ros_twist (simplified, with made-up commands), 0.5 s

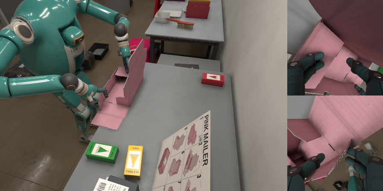R 405 -271 56, 22 45 -87, -63 -61 -48, 45, tips 0 -32 145, 12 31 147, -12 30 146. L 495 -59 103, 25 -32 -91, 48 -78 40, 49, tips 0 34 146, 12 -32 147, -12 -32 147. Base. Camera 823 -827 726, -22 68 -70, 96 28 -3

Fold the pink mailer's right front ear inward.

right_twist: {linear: {x: 0.079, y: 0.109, z: 0.007}, angular: {x: -0.23, y: -0.24, z: 0.89}}
right_gripper: {position: 0.045}
right_thumb: {thumb_x: 0.000, thumb_y: 0.000, thumb_z: 0.000}
right_index: {index_x: 0.000, index_y: 0.000, index_z: 0.000}
right_middle: {middle_x: 0.000, middle_y: 0.000, middle_z: 0.000}
left_twist: {linear: {x: 0.000, y: 0.000, z: 0.000}, angular: {x: 0.00, y: 0.00, z: 0.00}}
left_gripper: {position: 0.070}
left_thumb: {thumb_x: 0.000, thumb_y: 0.000, thumb_z: 0.000}
left_index: {index_x: 0.000, index_y: -0.002, index_z: 0.000}
left_middle: {middle_x: 0.000, middle_y: -0.002, middle_z: -0.002}
cmd_vel: {linear: {x: 0.000, y: 0.000}, angular: {z: 0.000}}
